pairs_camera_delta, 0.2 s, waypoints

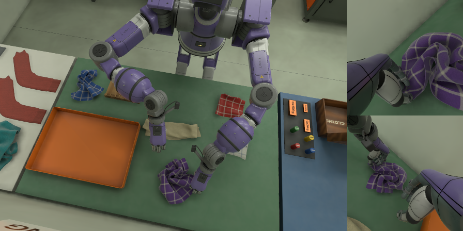R -53 116 862, -2 38 93, 2 93 -38, 27, tips 15 26 124, 21 68 125, 4 68 125, -12 69 122. L 98 310 908, -2 39 92, 40 -84 36, 16, tips 15 -30 124, 21 -61 126, 4 -61 125, -13 -62 121. Base. Camera 971, 2 -38 -93

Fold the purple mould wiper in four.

R: position x=+0 y=+0 z=+0 grip=+1 thumb thumb_x=+0 thumb_y=+0 thumb_z=+0 index index_x=-1 index_y=+0 index_z=+1 middle middle_x=+0 middle_y=+0 middle_z=+0 ring ring_x=+0 ring_y=+0 ring_z=+0 | L: position x=+1 y=+1 z=+5 rotation rx=+0.3 ry=+0.2 rz=-0.1 grip=-8 thumb thumb_x=+0 thumb_y=-4 thumb_z=+0 index index_x=+0 index_y=+6 index_z=+0 middle middle_x=+0 middle_y=+5 middle_z=+0 ring ring_x=+0 ring_y=+5 ring_z=+0 | base forward=+0 left=+0 turn_left=+0.0
